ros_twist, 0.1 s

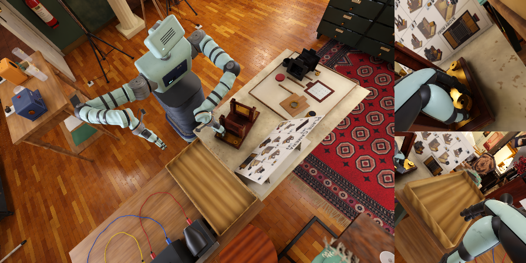R 458 -342 254, 0 0 -100, 99 17 0, 81, tips 13 -10 103, 18 89 104, 3 90 105. L 574 -43 40, 0 0 -100, -90 -44 0, 5, tips 3 -27 104, 23 -52 106, 6 -38 58. Base. Camera 936 -271 1037, -43 12 -89, 63 75 -20

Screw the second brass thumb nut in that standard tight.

right_twist: {linear: {x: 0.000, y: 0.000, z: 0.000}, angular: {x: 0.00, y: 0.00, z: 0.00}}
right_gripper: {position: 0.081}
right_thumb: {thumb_x: 0.000, thumb_y: 0.000, thumb_z: 0.000}
right_index: {index_x: 0.000, index_y: 0.000, index_z: 0.000}
right_middle: {middle_x: 0.000, middle_y: 0.000, middle_z: 0.000}
left_twist: {linear: {x: 0.000, y: 0.000, z: 0.000}, angular: {x: 0.00, y: 0.00, z: 0.00}}
left_gripper: {position: 0.001}
left_thumb: {thumb_x: -0.037, thumb_y: 0.054, thumb_z: 0.009}
left_index: {index_x: 0.027, index_y: -0.052, index_z: 0.015}
left_middle: {middle_x: 0.000, middle_y: 0.000, middle_z: 0.000}
cmd_vel: {linear: {x: 0.000, y: 0.000}, angular: {z: 0.00}}
